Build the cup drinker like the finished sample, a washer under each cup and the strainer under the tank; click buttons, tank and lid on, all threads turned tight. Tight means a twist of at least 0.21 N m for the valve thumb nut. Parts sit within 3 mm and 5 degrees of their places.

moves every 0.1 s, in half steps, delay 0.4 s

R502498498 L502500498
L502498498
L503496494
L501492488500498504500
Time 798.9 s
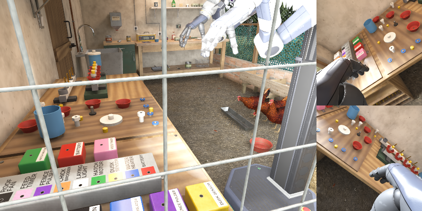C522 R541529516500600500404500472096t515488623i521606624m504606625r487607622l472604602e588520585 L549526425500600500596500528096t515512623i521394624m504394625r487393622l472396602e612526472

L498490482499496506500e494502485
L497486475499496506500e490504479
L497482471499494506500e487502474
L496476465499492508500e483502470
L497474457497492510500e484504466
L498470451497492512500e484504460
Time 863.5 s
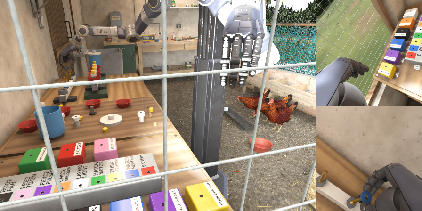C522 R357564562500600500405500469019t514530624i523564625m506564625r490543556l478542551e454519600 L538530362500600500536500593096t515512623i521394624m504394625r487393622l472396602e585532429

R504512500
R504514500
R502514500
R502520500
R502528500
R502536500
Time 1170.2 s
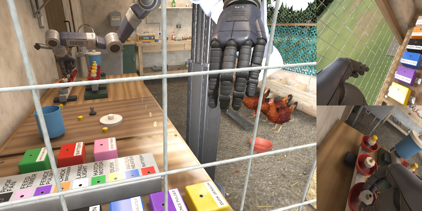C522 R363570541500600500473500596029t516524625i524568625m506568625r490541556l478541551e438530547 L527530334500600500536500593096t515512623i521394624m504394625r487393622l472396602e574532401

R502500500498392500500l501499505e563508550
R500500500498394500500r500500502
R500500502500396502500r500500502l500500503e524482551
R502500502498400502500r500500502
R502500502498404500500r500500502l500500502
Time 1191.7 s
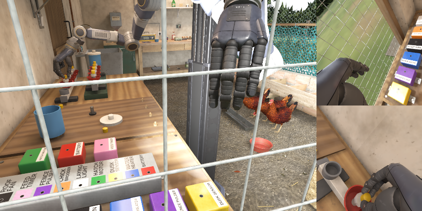C522 R371565516500600500420501440010t515533624i524557625m506559625r490543556l478542551e455528573 L527530334500600500536500593096t515512623i521394624m504394625r487393622l472396602e574532401

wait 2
R500498502t501506499i499496499m500499500
R500496504t501500500i500499500m500499500
Rt500499500i500501500m500502500
Rt500498500i500503500m500503500
R502496502t499497500i500504500m500505500
R502492502m500502500
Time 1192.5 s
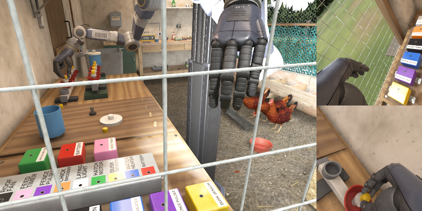C522 R371565516500600500420501440012t515532625i525558626m506560625r490543556l478542551e455528574 L527530334500600500536500593096t515512623i521394624m504394625r487393622l472396602e574532401

R502480500i500504500m500501500r500499502l500499501
R500468498t500500499r500498503
R485474490498500500500i499501499r500497504l501498505
R472490485m500501500r500499506l500500504
R477502487l500499503
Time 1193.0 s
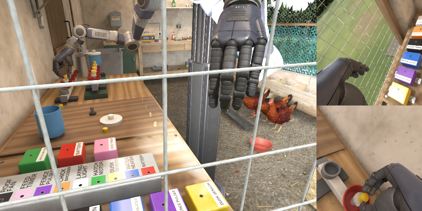C522 R371563516500600501420501440020t515528625i525563626m506564625r490543557l478541552e455528574 L527530334500600500536500593096t515512623i521394624m504394625r487393622l472396602e574532401

R492506497r500500504l500500502e492494499
R502508502
R504508502r500500502l501500502
R504512502
R502516504
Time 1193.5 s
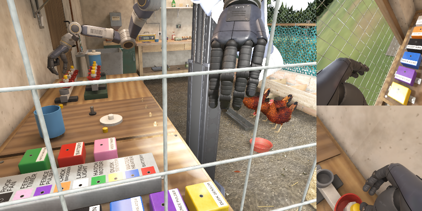C522 R367561513501600500420501440020t515529624i524564625m506564625r490540564l478539557e449525573 L526530334500600500536500593096t515512623i521394624m504394625r487393622l472396602e573532401

R502520504l500500501
R501528506t500500501
R501532506
R499534506
R500534504
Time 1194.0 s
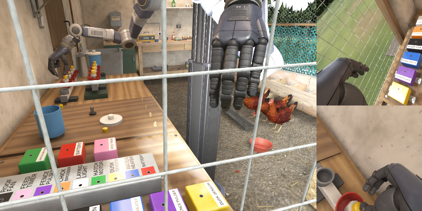C522 R367562514500600500420500440019t515530623i524564625m506564625r490540566l479539559e450525573 L527530334500600500536500593096t515512623i521394624m504394625r487393622l472396602e573532402

Rt499496502
hold
Rt498495502
Rt498494502
hold
R500532504t498493502
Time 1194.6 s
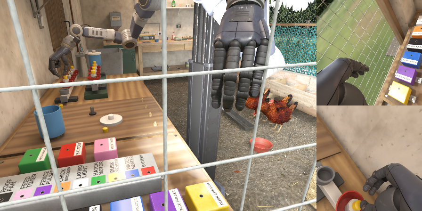C522 R367563514500600500420500440017t516532624i524564625m506564625r490540566l479539559e450526573 L528530334500600500536500593096t515512623i521394624m504394625r487393622l472396602e573532402

R500516504
R502496502t497493502
R507478495t497492502
R518466482500498502500t498492501i500503500m500503500e497492506
R544472453500494502500t501499499
R565488425500490502500t502502498
R579502404500488502500t502503499e503520478
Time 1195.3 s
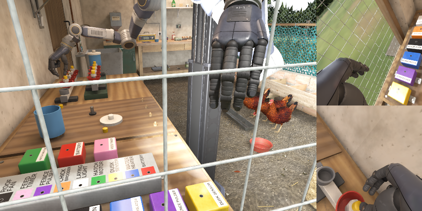C522 R367561514501600500420501440023t514526626i524564625m506564625r490540566l479539559e450525573 L526530334500600500536500593096t515512623i521394624m504394625r487393622l472396602e573532401

R582508397500488500500e499520474
R582512397500488500500e496522465
R582514397498488500500e493522459
R584516397498488500500e489522452
R584518397500488500500e486520446
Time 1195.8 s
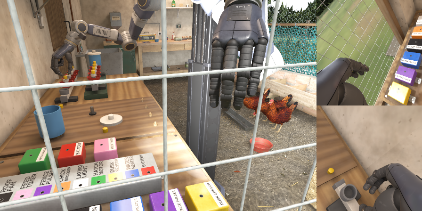C522 R384558493500600500425500433026t515526624i524567625m506567625r490540566l479539559e450529569 L527530334500600500536500593096t515512623i521394624m504394625r487393622l472396602e574532401

R584520397500486500500e483516442
R584520399500488500500e481514437
R582522399500488500500e482512431
R582524399498488500500e482508425
R582524399498488500500e483504422
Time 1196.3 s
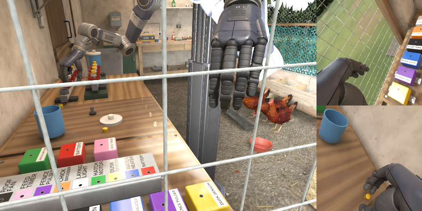C522 R409564461500600500435500424026t515526624i524567625m506567625r490540566l479539559e447534555 L527530334500600500536500593096t515512623i521394624m504394625r487393622l472396602e574532401

R584526399498488500500e484500416
R582528399498488500500e488494410
R582530403498488500500e492492409
R573530412498488500500e498490413
R563530423498490500500e505490424
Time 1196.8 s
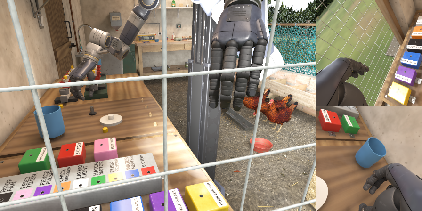C522 R429570435500600500443500418026t515526624i524567625m506567625r490540566l479539559e442536534 L527530334500600500536500593096t515512623i521394624m504394625r487393622l472396602e574532401

R545528445498492500500
R526524469
R511514489498498500500
hold
R500500502
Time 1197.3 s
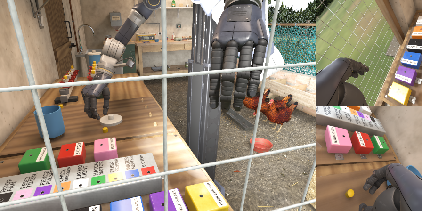C522 R448579411500600500451500413026t515526624i524567625m506567625r490540566l479539559e442533512 L527530334500600500536500593096t515512623i521394624m504394625r487393622l472396602e574532401

hold
R502502502
R502516502
R502530504
R502532504
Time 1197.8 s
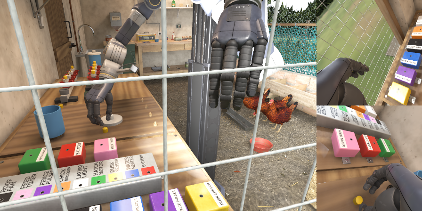C522 R449581410500600500452500412026t515526624i524567625m506567625r490540566l479539559e443533511 L527530334500600500536500593096t515512623i521394624m504394625r487393622l472396602e574532401

R502528504500500502500t500504500i500497500m500496500
R502518502t500505500m500495500
R500510502500500500500t500505500i500496500
R500502502t500505500i500496500m500495500
Rt500505500i500496500m500495500
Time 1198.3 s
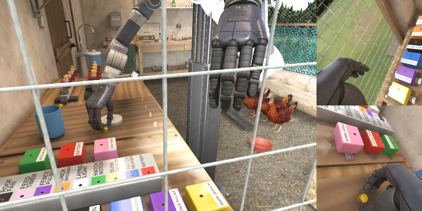C522 R449587410500600500452500412024t515527625i524566625m506567625r490540566l479539559e445535511 L527530334500600500536500593096t515512623i521394624m504394625r487393622l472396602e574532401

Rt500505500i500496500m500495500
Rt500500499i500496501m500500499
R500496504t500505499i500499500m500498499
R495480509500502500500t500510497i499498498m500496498r500500498l500500499
R488462521500504500500t501512497i499497498r500500497l501500497e488494515
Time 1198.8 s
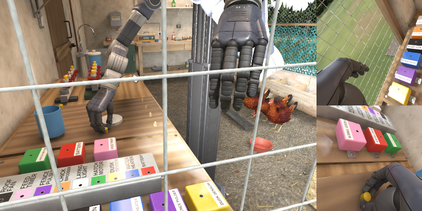C522 R449589410500600500452500412012t515533625i524561625m506560626r490540566l479539559e445535511 L527530334500600500536500593096t515512623i521394624m504394625r487393622l472396602e574532401

R472452547500508500500t501509497r500500497e485500539
R455452573500510500500t501508498r500500497l501501497e493508564
R443456592500512500500m499495498r500500497e501514581
R436458603500514500500t501509497r500500497l500500498e510512588
R433464607502514500500t501511497i499495499m500494498r500500497l500500498e516510588
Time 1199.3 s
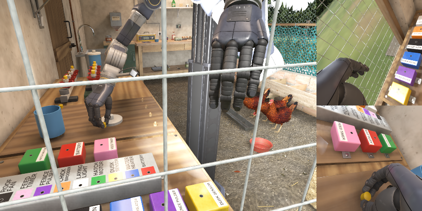C522 R446582415500600500449500414011t515535624i524561625m507560625r490540563l479539557e443535516 L527530334500600500536500593096t515512623i521394624m504394625r487393622l472396602e574532401

R431466607502514500500i499495498l500500498e520506585
R431470609502514500500r500501497l500501498e523502581
R431472611502514498500l500501498e525498579
R431474611500514498500e526492573
R429474611500514500500t501511496r499501499l500501499e524488569
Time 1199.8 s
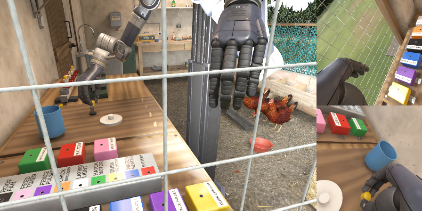C522 R428571442499600499438499421010t515535624i524561625m506560625r490540559l479540553e447539540 L527530334500600500536500593096t515512623i521394624m504394625r487393622l472396602e574532401

R429476609502514500500e523484565
R431478609502514500500e519480559
R431480609502516500500r500501499e520480555
R429480609500516500500e518478550
R429482609500514500500e515476546
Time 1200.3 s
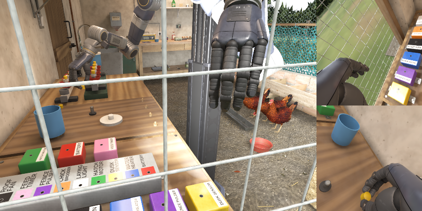C522 R407563474500600500427500431010t515535624i524561625m507560625r490542557l478542551e454537560 L527530334500600500536500593096t515512623i521394624m504394625r487393622l472396602e574532401

R431484611502514500500e511476542
R431486611502514500500e508476535
R429490609500514500500e505476531
R429494609500516500500e499476526
R431496607500516500500e495476524
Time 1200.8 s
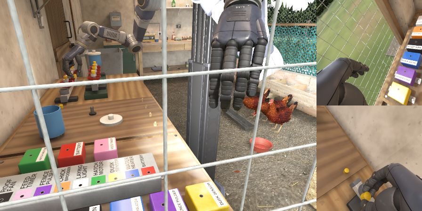C522 R390559501500600500419500441010t515535624i524561625m507560625r490543556l478542551e459530574 L527530334500600500536500593096t515512623i521394624m504394625r487393622l472396602e573532401

R438502598500512502500e494480517
R448510583500510502500e493486509
R465518558502510500500
R480522534500506500500
R492514515
